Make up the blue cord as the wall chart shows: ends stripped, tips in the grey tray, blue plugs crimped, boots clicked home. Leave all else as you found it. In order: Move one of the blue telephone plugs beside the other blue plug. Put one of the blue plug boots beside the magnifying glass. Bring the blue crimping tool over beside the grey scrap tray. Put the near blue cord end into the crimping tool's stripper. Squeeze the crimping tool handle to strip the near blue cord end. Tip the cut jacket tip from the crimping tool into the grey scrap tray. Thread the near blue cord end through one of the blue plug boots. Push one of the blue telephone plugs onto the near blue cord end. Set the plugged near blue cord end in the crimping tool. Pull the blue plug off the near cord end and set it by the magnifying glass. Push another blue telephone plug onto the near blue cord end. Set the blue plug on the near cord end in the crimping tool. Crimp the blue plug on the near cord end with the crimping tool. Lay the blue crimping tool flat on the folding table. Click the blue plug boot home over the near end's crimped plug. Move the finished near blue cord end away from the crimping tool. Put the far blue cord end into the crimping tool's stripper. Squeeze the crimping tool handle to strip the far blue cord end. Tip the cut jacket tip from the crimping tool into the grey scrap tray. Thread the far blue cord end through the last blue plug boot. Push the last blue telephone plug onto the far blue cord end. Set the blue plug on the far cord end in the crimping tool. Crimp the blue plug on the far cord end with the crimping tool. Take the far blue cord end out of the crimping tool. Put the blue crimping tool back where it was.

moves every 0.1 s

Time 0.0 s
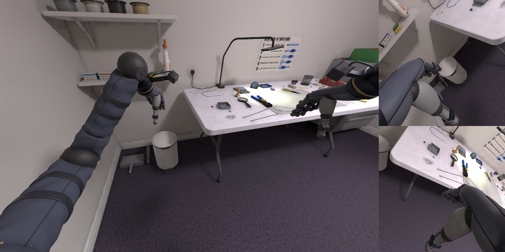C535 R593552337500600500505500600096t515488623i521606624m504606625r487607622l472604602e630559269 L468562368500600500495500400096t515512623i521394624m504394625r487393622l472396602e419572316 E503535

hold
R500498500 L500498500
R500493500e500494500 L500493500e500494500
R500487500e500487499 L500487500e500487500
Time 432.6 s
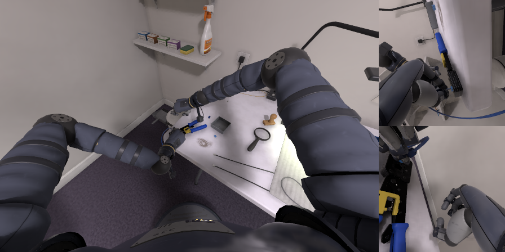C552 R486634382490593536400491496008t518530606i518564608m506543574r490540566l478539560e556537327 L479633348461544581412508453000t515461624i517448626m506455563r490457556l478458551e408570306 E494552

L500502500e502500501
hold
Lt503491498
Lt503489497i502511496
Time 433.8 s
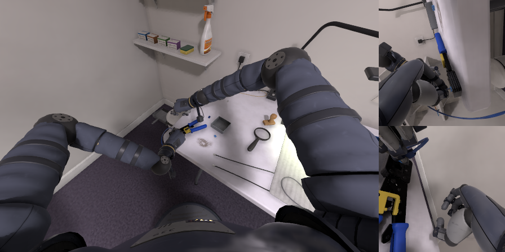C552 R486634382490593536400491496008t518530606i518564608m506543574r490540566l478539560e556537327 L479634348461544581412508453000t515459624i518448626m506455563r490457556l478458551e408570307 E494552

Lt504482493i503520491
Lt505480492i503523489
Lt505478490i504525487
R500499500499501500500 Lt505477490i504526487
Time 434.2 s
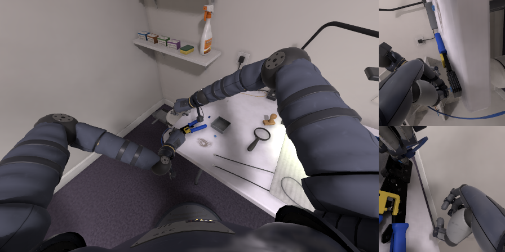C552 R486634382490593536400491497008t518530606i518564608m506543574r490540566l478539560e556537327 L479634348461544581412508453000t515460624i517449625m506455562r489457556l478458551e408570307 E494552

R503493499497506500500e504493499 Lt505479491i504522489
R507486498495512501500e509485497 Lt505481492i504520491
R512485497494515501500e511482496 L500501500t505483493i503518492
R516489496494516501500e512484496 Lt505484494i503517493
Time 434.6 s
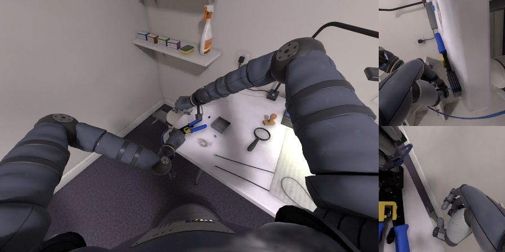C552 R490629381495595530402490515008t518530606i518564608m506543574r490540566l478539560e559532326 L479634348461544581412508453000t515460624i517448626m506455562r489457556l478458551e408570307 E494552

R518493496494516501500
R519496495493516501500 Lt504485495i502517493
R519497495494516502500 Lt504486495
R518498495494516502500 Li501516493
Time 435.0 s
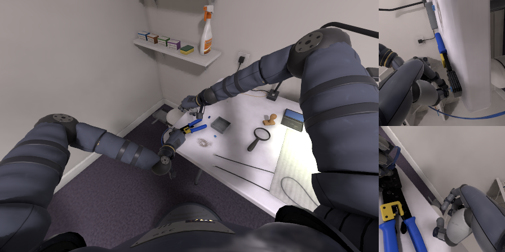C552 R499627378499598522409490540008t518530606i518564608m506543574r490540566l478539560e566528325 L479634348461544581412508453000t515460624i519448626m506455562r489457556l478458551e409570307 E494552

R519499496493515501500
R520500496493515501500 Lt505486495
R519501495494516501500e519500496 Li497517492
R519501495494516501500e522504496
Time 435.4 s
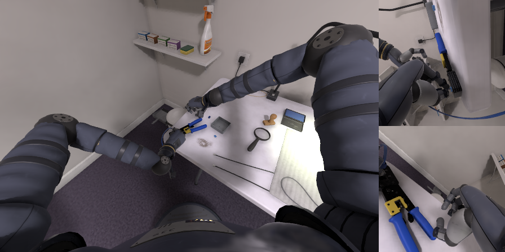C552 R507627376501599512421493561008t518530606i518564608m506543574r490540566l478539560e573526323 L479634348461544581412508453000t515460624i521449626m506455562r490457556l478458551e409570307 E494552

R520502495494515501500e521505496
R519502495494515501500e523507495 Lt506486495i499516493
R519502495493516501500e524511495
R518502495494515501500e523510494
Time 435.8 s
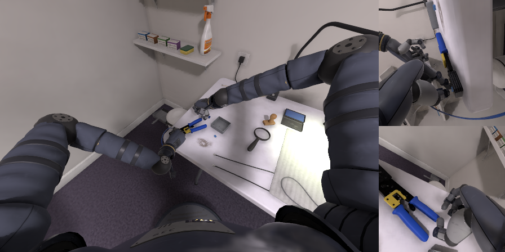C552 R516628373501600502438499578008t518530606i518564608m506543574r490540566l478539560e583530321 L479633349461544581412509453000t517461625i527451625m506455562r490457556l478458551e408570307 E494552

R512502497496509501500e514506496 Lt506486495i493516493
Re503501499
hold
Lt502489496i500508497
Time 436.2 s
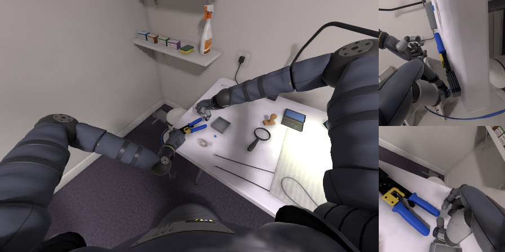C552 R518628373500600500442500581008t518530606i518564608m506543574r490540566l478539560e587531320 L479634348461544581412508453000t518462625i517450625m506455562r489457556l478458551e409570306 E494552

R500499500 Lt500492497i500503499m500500501
Lt500490497m500500502r500500501l501501501
Rt500497505i499505507m500500505r500499502 Lt501491497i501505498
Rt500485515i499519516m499505524r500498515l501498506 Lt502492498m500501502l501501501
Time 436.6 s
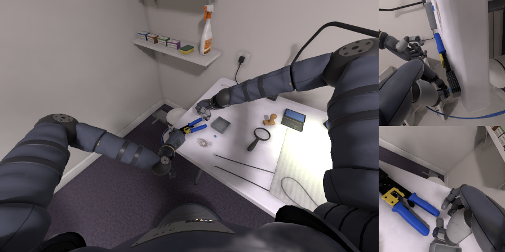C552 R518628373500600500442500581012t518528610i517568613m507543578r490540568l478539560e586531320 L479634348461544581412508453000t516461624i516448626m506455564r490457557l478459552e408570306 E494552

Rt500472518i501533516m498529544r499510540l501502528
Rt499467511i503531508m496551543r497548552l497527546
Rt499475502i504517501m498549523r498562536l492556537
Rt498487498i503508498m501528505l493555514
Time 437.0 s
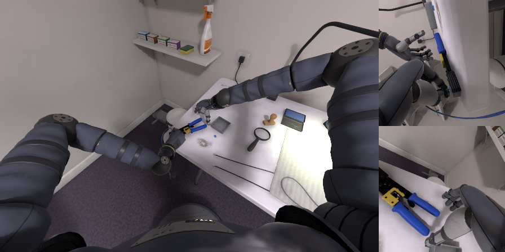C552 R518628373500600500442500581092t517492624i520603625m503594626r487591623l473580610e586531320 L479634348461544581412508453000t516461625i517448626m506456565r490457557l479459552e408570306 E494552

Rt498494498m501517499r500523499l497533496
Rr500511499l500513495
Ri500504499l500509496
hold
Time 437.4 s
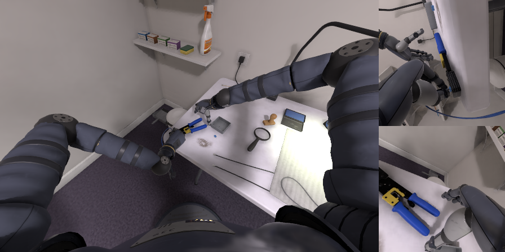C552 R518628373500600500442500581096t515488623i521604625m504606625r487607622l472602603e586531320 L479634348461544581412508453000t516461625i517448626m506456565r490457557l479459552e408570306 E494552

Lt501493498i501507498r500500501l500500501
hold
hold
hold
hold
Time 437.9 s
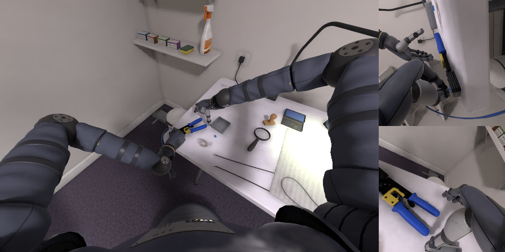C552 R518628373500600500442500581096t515487623i521606624m504606625r487607622l472603603e586531320 L479634348461544581412508453000t516461625i517448626m506456565r490457558l478459553e408570306 E494552

hold
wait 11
Lt500492498
hold
hold
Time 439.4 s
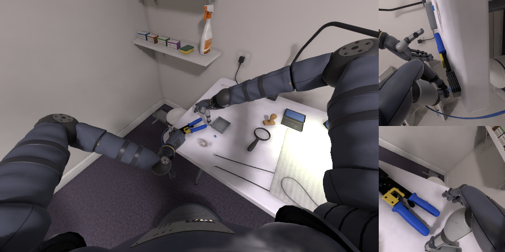C552 R518628373500600500442500581096t515487623i521606624m504606625r487607622l472603603e586531320 L479634348461544581412508453000t515461625i517448626m506456565r490457558l478459553e408570306 E494552

hold
hold
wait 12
R499513498t500509502i500493501m500496500r500496500l500496502e507518501
R499524496i500492501m500495500r500495500e514537501
